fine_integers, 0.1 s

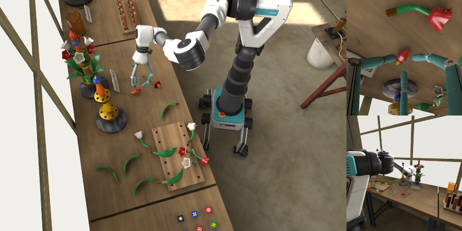R 261 -585 63, 37 -13 -92, 77 60 22, 40, tips 0 -26 200, 23 13 200, -23 13 200. Base. Camera 1117 -301 1289, -49 -5 -87, -12 99 1
26073,-58507,6266,12487,24433,765,3995,0,-2647,19960,2315,1307,19956,-2271,1282,19961,0,0,0

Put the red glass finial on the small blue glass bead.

26835,-58591,3773,12723,23133,-498,4024,0,-2652,19957,2244,1245,19961,-2198,1233,19940,-13,4,0
